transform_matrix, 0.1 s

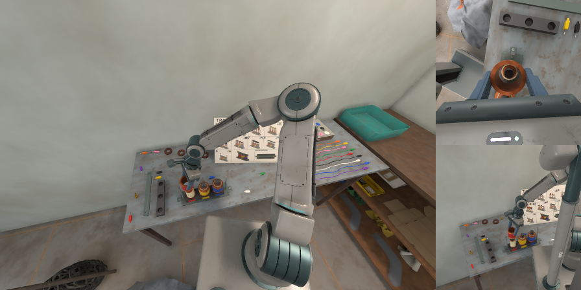R 305 337 186, -19 29 -94, 83 56 0, 57. Base. Head 6 49. Camera 1 158 810, 66 7 -75, 10 -99 0
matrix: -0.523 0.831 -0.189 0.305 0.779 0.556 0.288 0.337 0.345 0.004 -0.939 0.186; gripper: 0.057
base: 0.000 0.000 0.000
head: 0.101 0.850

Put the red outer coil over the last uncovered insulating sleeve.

matrix: -0.521 0.831 -0.194 0.306 0.777 0.556 0.296 0.336 0.354 0.003 -0.935 0.161; gripper: 0.047
head: 0.103 0.851
